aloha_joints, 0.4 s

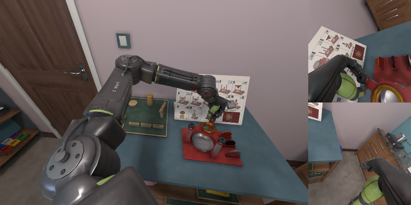R joints 61 69 -34 127 -110 95 -133, 423 -295 251, 0 0 -100, 100 0 0, 96, tips 15 -12 123, 21 106 124, 4 106 125, -13 107 122, -28 104 102. L joints 105 47 -112 97 73 -50 47, 573 206 155, 0 0 -100, -98 21 0, 31, tips 15 -24 125, 24 -70 126, 6 -70 125, -10 -41 66, -22 -40 59. Torso joints 412. Base. Head 51 38. Camera 77 67 574, 50 61 -62, 77 -63 0
[1.840, 0.829, -1.947, 1.701, 1.266, -0.876, 0.815, 0.33, 0.015, -0.024, 0.125, 0.024, -0.070, 0.126, 0.006, -0.070, 0.125, -0.010, -0.041, 0.066, -0.022, -0.040, 0.059, 1.063, 1.203, -0.597, 2.225, -1.928, 1.656, -2.322, 1.00, 0.015, -0.012, 0.123, 0.021, 0.106, 0.124, 0.004, 0.106, 0.125, -0.013, 0.107, 0.122, -0.028, 0.104, 0.102, 0.412, 0.000, 0.000, 0.000, 0.886, 0.665]

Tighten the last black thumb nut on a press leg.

[1.855, 0.621, -1.970, 1.674, 1.117, -1.349, 1.692, 0.33, 0.015, -0.024, 0.125, 0.024, -0.070, 0.126, 0.006, -0.070, 0.125, -0.010, -0.041, 0.066, -0.022, -0.040, 0.059, 1.064, 1.203, -0.597, 2.224, -1.928, 1.656, -2.323, 1.00, 0.015, -0.012, 0.123, 0.021, 0.106, 0.124, 0.004, 0.106, 0.125, -0.013, 0.107, 0.122, -0.028, 0.104, 0.102, 0.412, 0.000, 0.000, 0.000, 0.886, 0.665]
